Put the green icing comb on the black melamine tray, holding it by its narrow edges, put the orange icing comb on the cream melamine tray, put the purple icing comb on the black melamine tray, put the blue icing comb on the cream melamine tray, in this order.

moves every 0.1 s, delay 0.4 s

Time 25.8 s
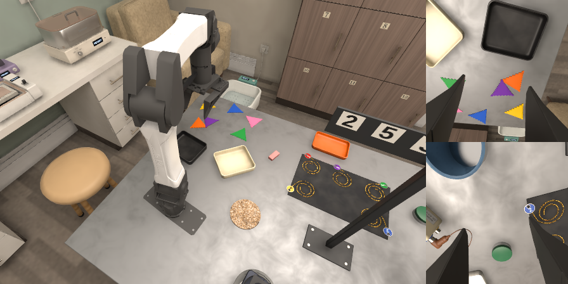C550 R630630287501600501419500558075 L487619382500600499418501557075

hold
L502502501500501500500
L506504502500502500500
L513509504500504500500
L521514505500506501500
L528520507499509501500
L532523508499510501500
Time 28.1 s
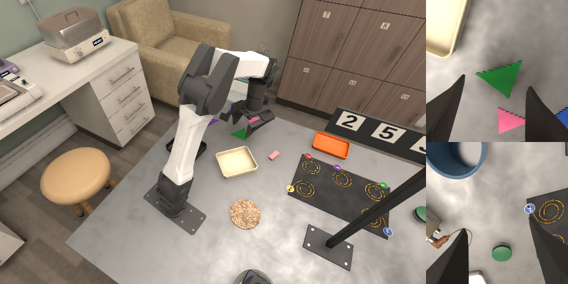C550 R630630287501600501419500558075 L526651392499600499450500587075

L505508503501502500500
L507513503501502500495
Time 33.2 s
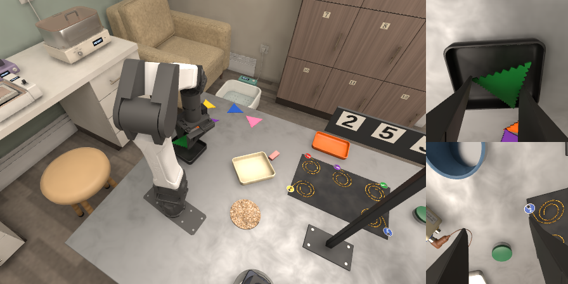C550 R630630287501600501419500558075 L475649376499600499438500579059

L489516500499500500500
L489518499
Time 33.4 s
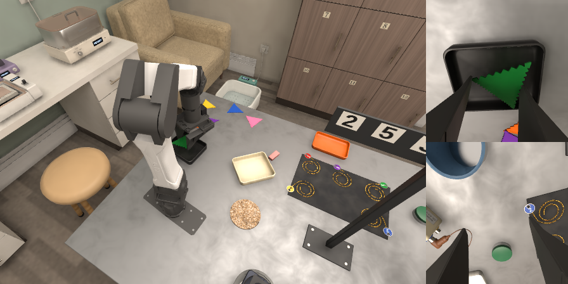C550 R630630287501600501419500558075 L475649376498600499438500579059

L491518498
L494516497
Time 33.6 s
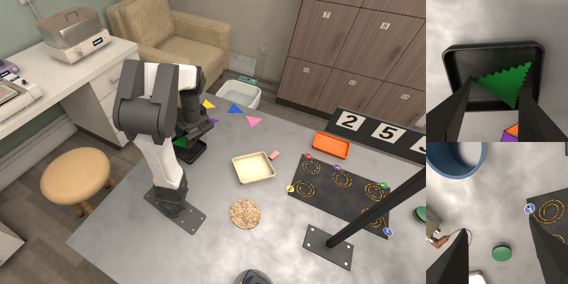C550 R630630287501600501419500558075 L474651376499600500438499578059

L497513498
L498511499
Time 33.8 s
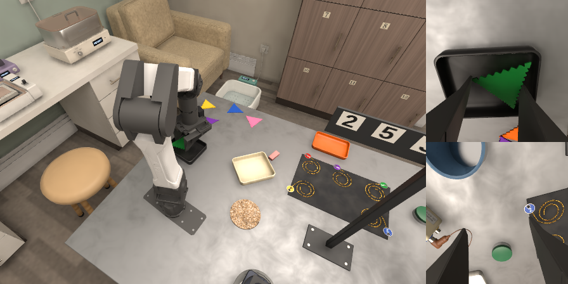C550 R630630287501600501419500558075 L472653376499600499438500578059

hold
L499505498
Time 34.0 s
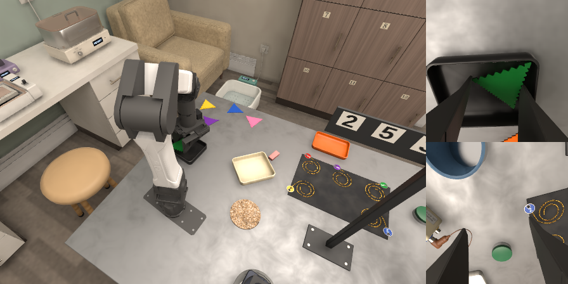C550 R630630287501600501419500558075 L471656376498600499438500578059

hold
hold
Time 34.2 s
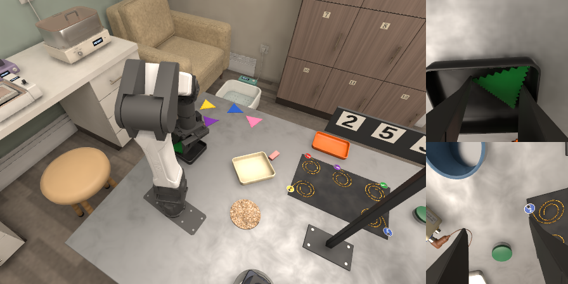C550 R630630287501600501419500558075 L471658376498600499438500578059

L500500500500500500500
hold
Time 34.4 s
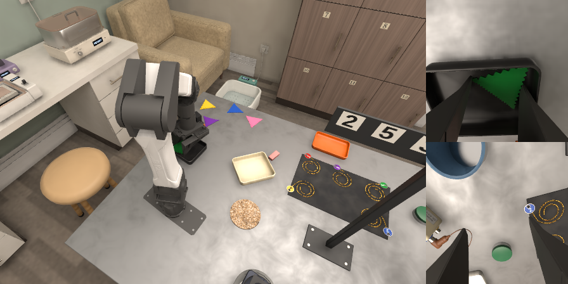C550 R630630287501600501419500558075 L471658376498600499438500578059

hold
hold
L500500500500500500510
L500500500500500500507
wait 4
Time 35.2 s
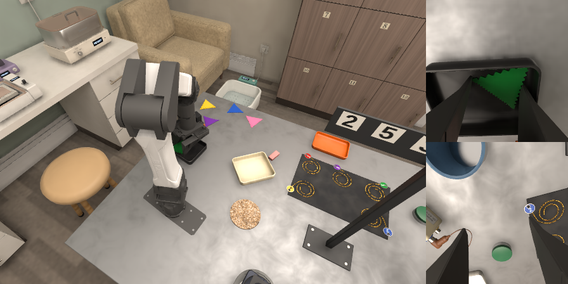C550 R630630287501600501419500558075 L471658376498600499438500578069

L499494499499500500500
L499488499
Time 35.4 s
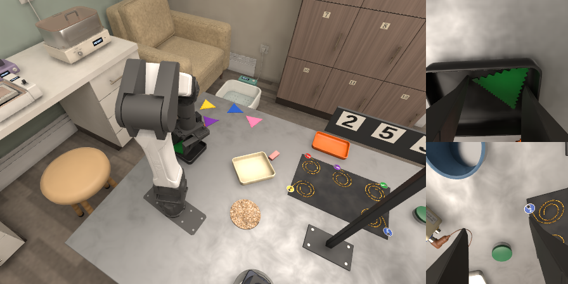C550 R630630287501600501419500558075 L471658376498600499438500578066

L500479500
L500474503502501500503
L502473508502502500500
L504476512502505500509
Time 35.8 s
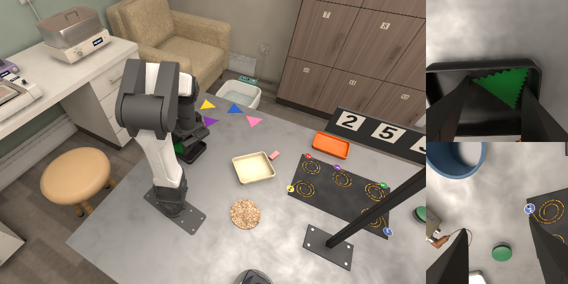C550 R630630287501600501419500558075 L470657375498600497438501578066

L506480519501509500500
L509486524501513500500
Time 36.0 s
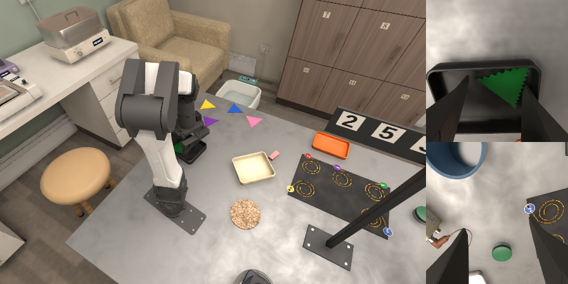C550 R630630287501600501419500558075 L470654375498600496438502578066

L512492531500516500500
L515496535499518500500
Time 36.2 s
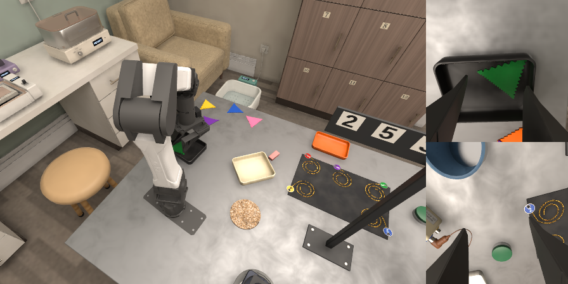C550 R630630287501600501419500558075 L471649376498600497439501579075

L516499539499520500500
L517502539500520500500
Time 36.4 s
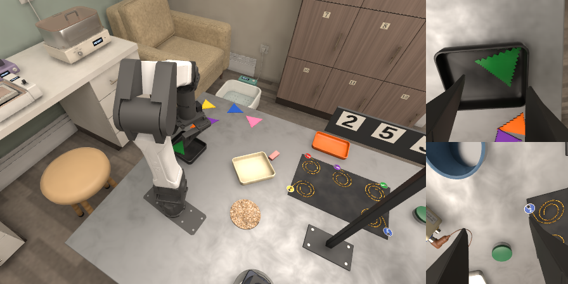C550 R630630287501600501419500558075 L472646379498600499444500583075

L517505539500520500500
L517508538499520500500
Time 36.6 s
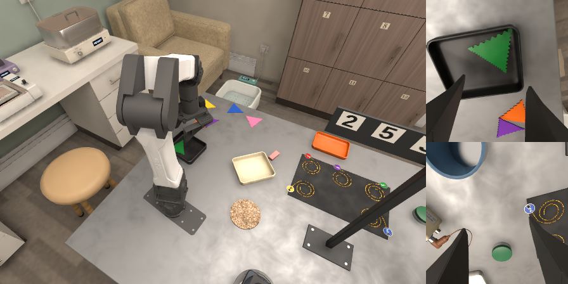C550 R630630287501600501419500558075 L474645385499600499452500588075

L514512535499518500500
L511514529500515500500
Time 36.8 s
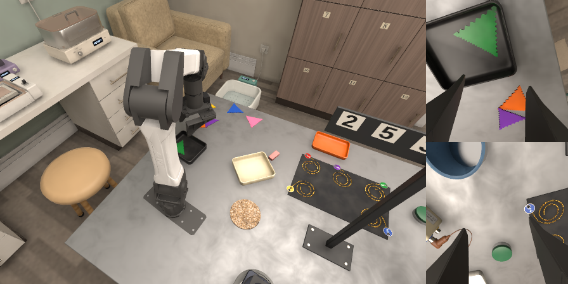C550 R630630287501600501419500558075 L477645393499600499464500593075

L508514521500511500500
L507511516500508499500
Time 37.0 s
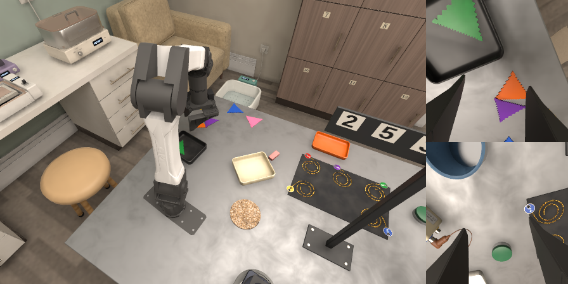C550 R630630287501600501419500558075 L480646399499600500475500597075

L505507511
hold
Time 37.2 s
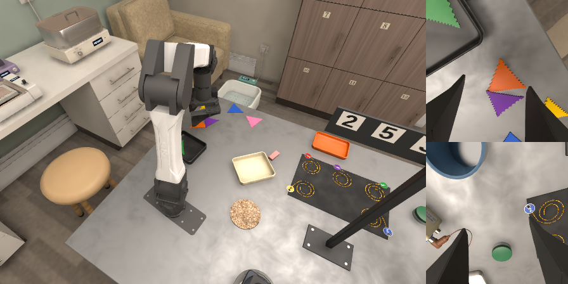C550 R630630287501600501419500558075 L482647405499600500484500599075

L503502505501502500500
hold
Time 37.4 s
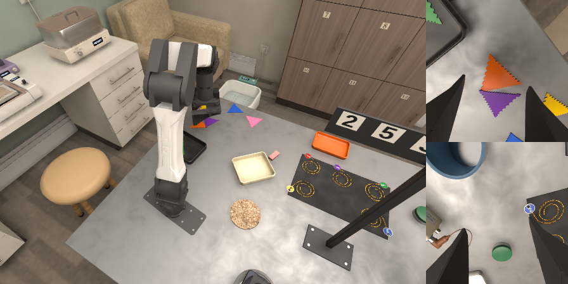C550 R630630287501600501419500558075 L483650409499600499492501600075

L503503504
L505507503
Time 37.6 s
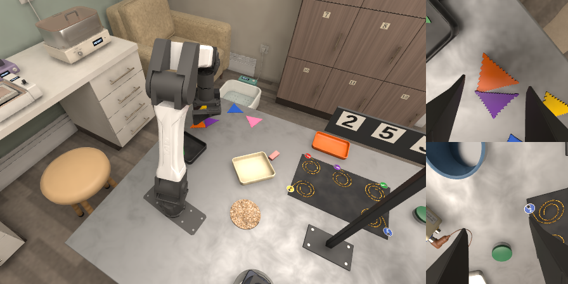C550 R630630287501600501419500558075 L484651410499600499494501600075

L507512502500501500497
L507518501
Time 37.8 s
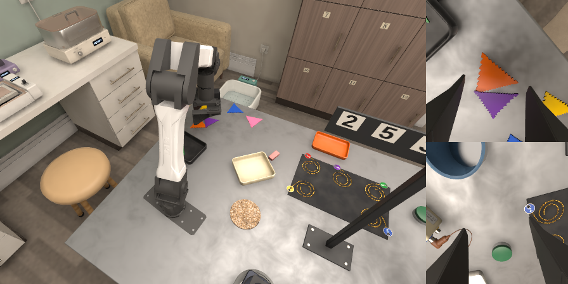C550 R630630287501600501419500558075 L484651410499600499495501600075

L506522499499500501500
L503521498
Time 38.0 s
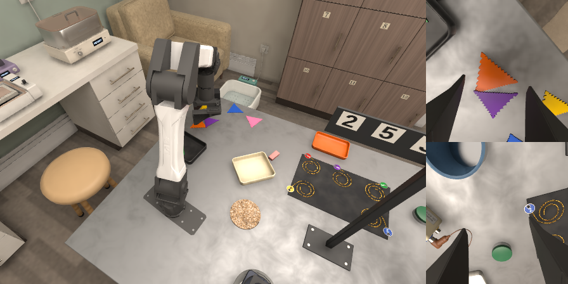C550 R630630287501600501419500558075 L484651410499600499495501600075

L502519498
L501515498
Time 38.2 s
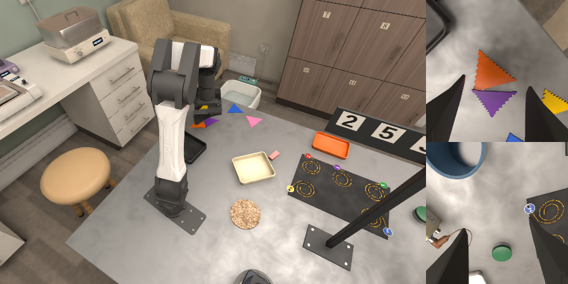C550 R630630287501600501419500558075 L485652411499600501496499600072

L501512498
hold
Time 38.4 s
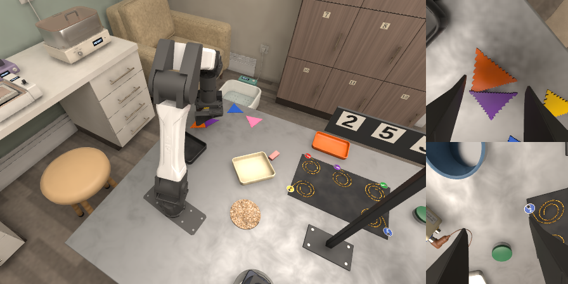C550 R630630287501600501419500558075 L486656411499600500496499600072

hold
L500507498499500501497
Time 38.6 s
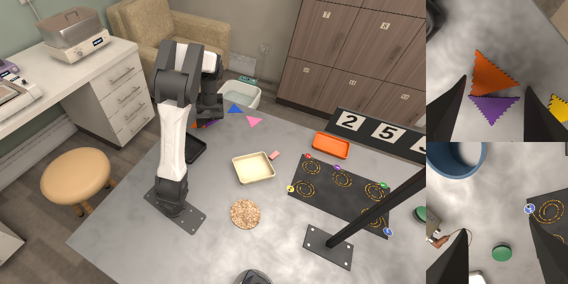C550 R630630287501600501419500558075 L486658411499600500496499600072

hold
L500507498499500501497
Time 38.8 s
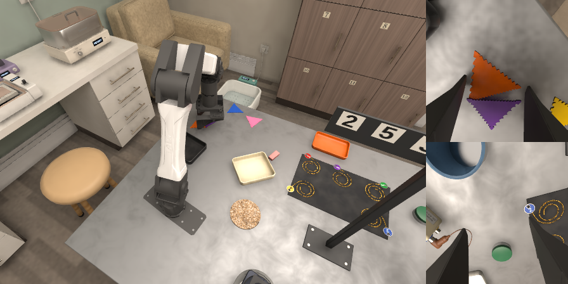C550 R630630287501600501419500558075 L487659411499600501496499600071

hold
L500507498499500501497
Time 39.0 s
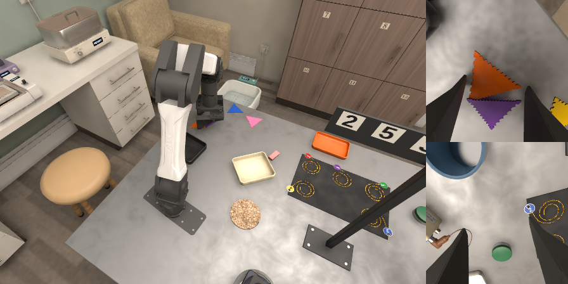C550 R630630287501600501419500558075 L486659411499600500496500600068

hold
L500507499499500501497
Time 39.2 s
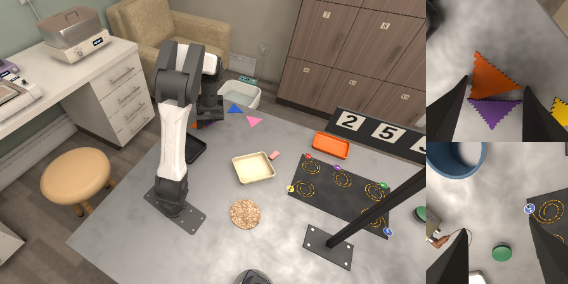C550 R630630287501600501419500558075 L486659411499600500496500600065

hold
L500507499499500501497
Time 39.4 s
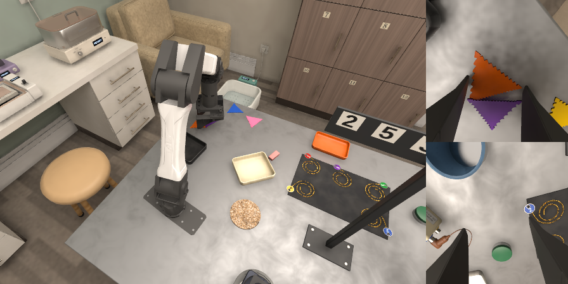C550 R630630287501600501419500558075 L486659411499600500496500600062

hold
hold
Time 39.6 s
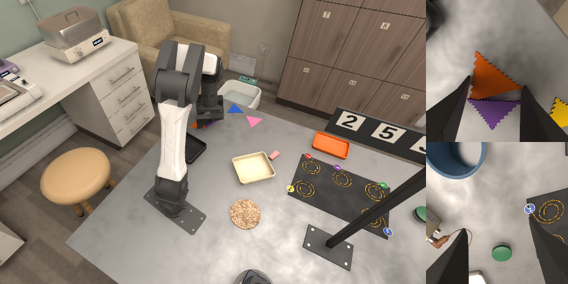C550 R630630287501600501419500558075 L486659411499600500496500600059

hold
L500499498
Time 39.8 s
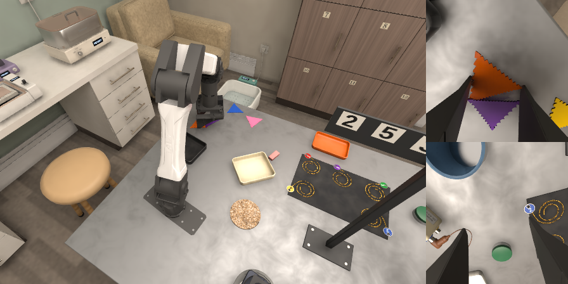C550 R630630287501600501419500558075 L486659411499600500496500600058

L499492497
L497488494
L496484495
L497476498
L498471499
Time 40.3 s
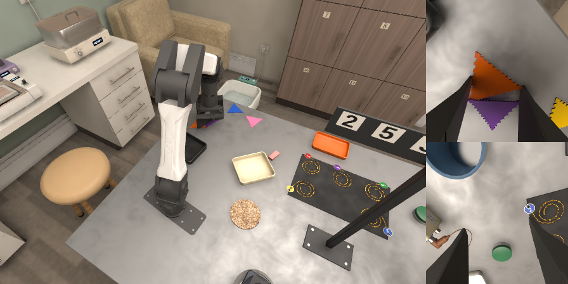C550 R630630287501600501419500558075 L486659410498600499496501600058

L503472496502500500500
L508475492502499500500
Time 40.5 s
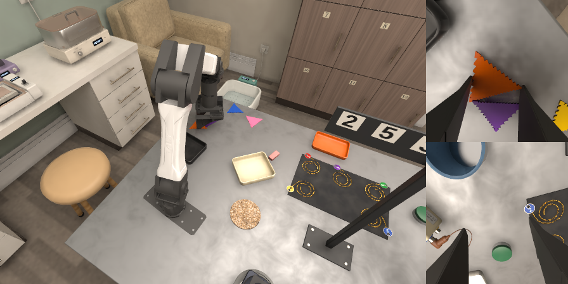C550 R630630287501600501419500558075 L485658408498600497496503600058

L516479484502498500500
L525482477502497500500
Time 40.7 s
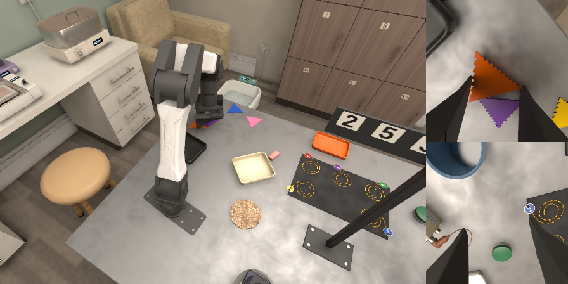C550 R630630287501600501419500558075 L485654408498600498496502600058

L533487468502496500500
L536491459501496500500
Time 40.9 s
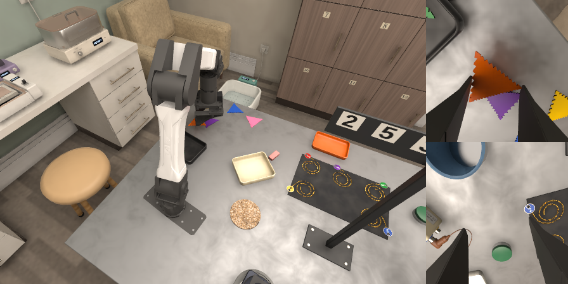C550 R630630287501600501419500558075 L486650407498600498495502600058

L537495454500495500500
L536496455500495500500
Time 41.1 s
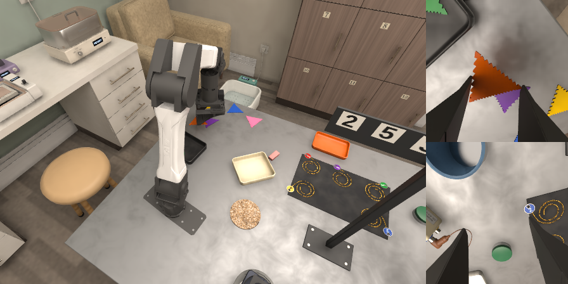C550 R630630287501600501419500558075 L489647404498600498494501600058

L536498456500495500500
L537498457500495500500
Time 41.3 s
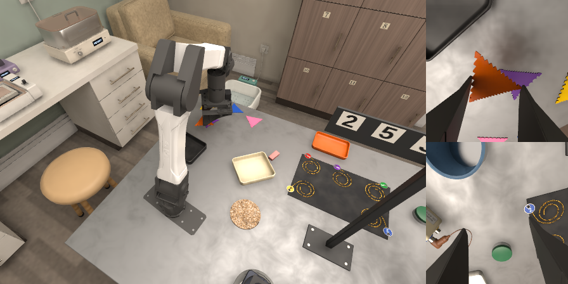C550 R630630287501600501419500558075 L496645398499600500491500600058

L537499458501495500500
L538500458501495499500
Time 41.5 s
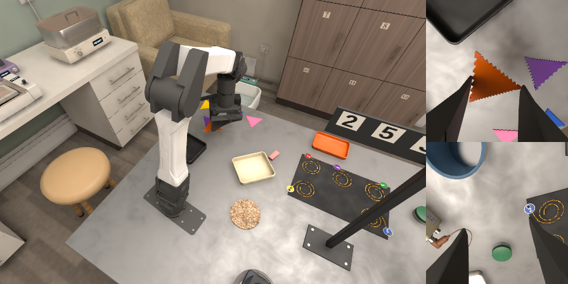C550 R630630287501600501419500558075 L504645390499600500489500599058

L538503457501495499500
L538506459501495499500
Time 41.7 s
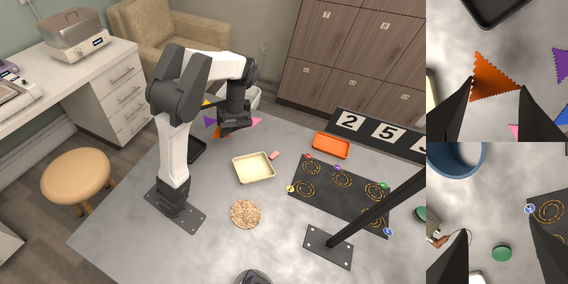C550 R630630287501600501419500558075 L510645382499600499486501599058

L533510464501495500500
L528514470500496501500
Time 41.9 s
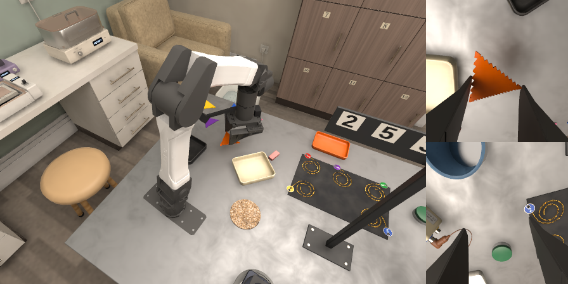C550 R630630287501600501419500558075 L518645375499600499483501598058

L522513478
L517510486501498500500
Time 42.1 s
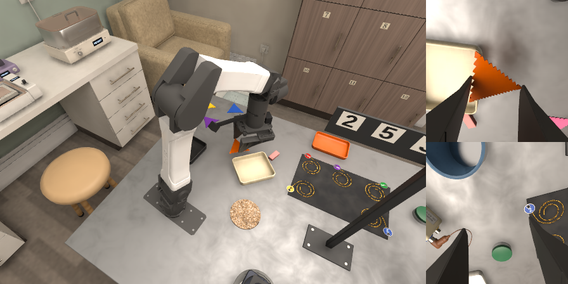C550 R630630287501600501419500558075 L525645367500600500479500598058

L512504494
L508502499
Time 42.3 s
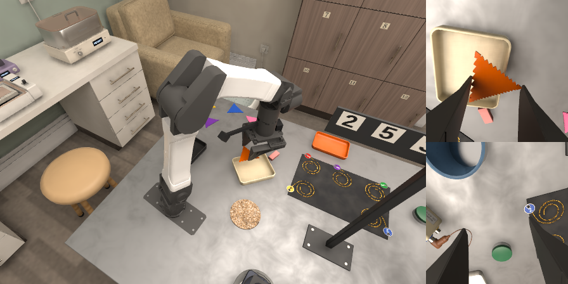C550 R630630287501600501419500558075 L531647360500600500477500597058

hold
hold
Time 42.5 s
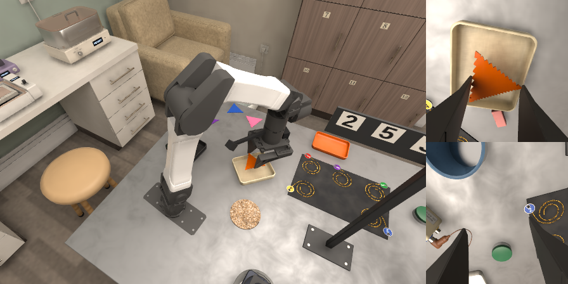C550 R630630287501600501419500558075 L534649356499600499475500597058

L504506501502500501500
L505512501
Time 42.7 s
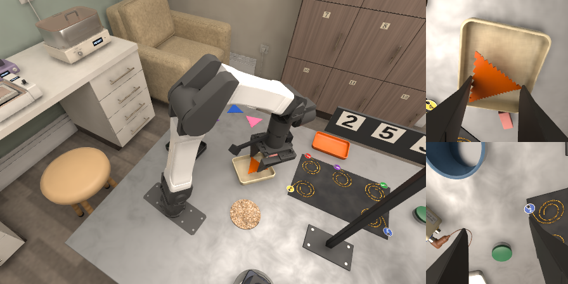C550 R630630287501600501419500558075 L535650355500600500475500597058

L508516500503500501500
L508518500
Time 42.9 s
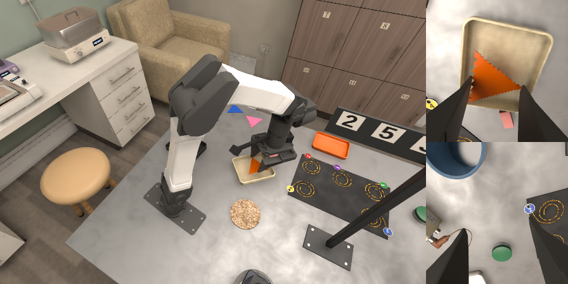C550 R630630287501600501419500558075 L535650355500600500474500597058

L505519498501500502500
L502518498
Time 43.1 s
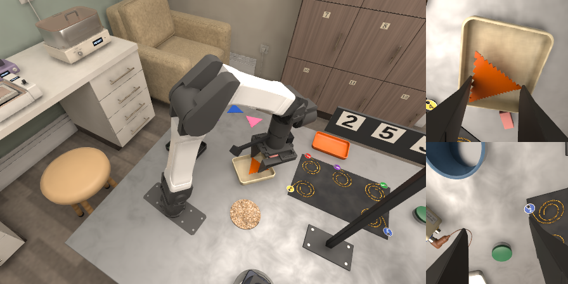C550 R630630287501600501419500558075 L536651355499600501475499597058

L500515499
L499512500
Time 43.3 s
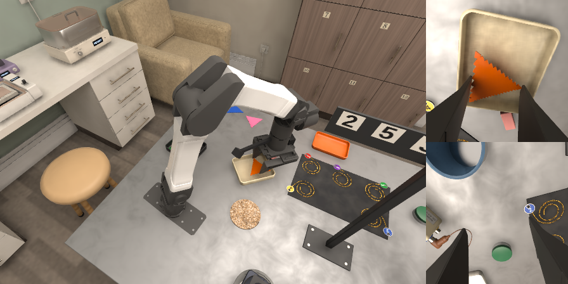C550 R630630287501600501419500558075 L538654355500600503475497597058

L498509500
L498507499
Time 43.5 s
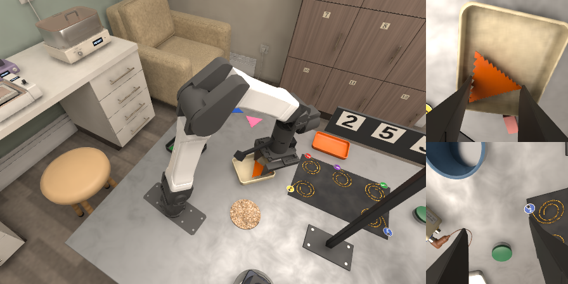C550 R630630287501600501419500558075 L539656355499600502475497597058

hold
hold
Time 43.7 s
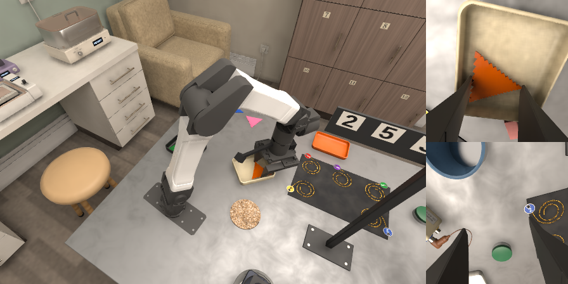C550 R630630287501600501419500558075 L539658355499600502475497597058

L500500500500500500500
hold
hold
hold
L500500500500500500507
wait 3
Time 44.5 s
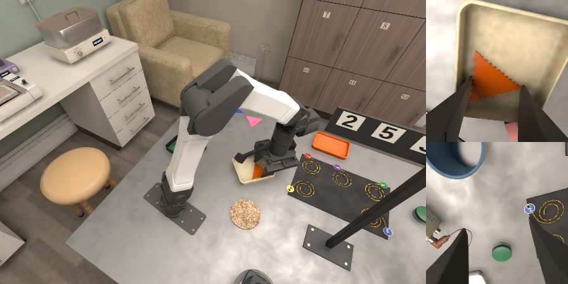C550 R630630287501600501419500558075 L539658355499600502475498597058

hold
hold
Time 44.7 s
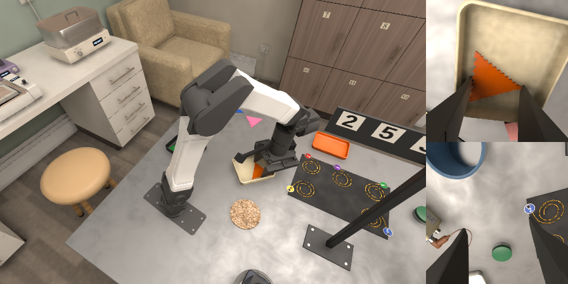C550 R630630287501600501419500558075 L539658355499600502475498597065

L500494499501500501500
L499488499
L500480500
L501473501501500499503
L500471505501501498500
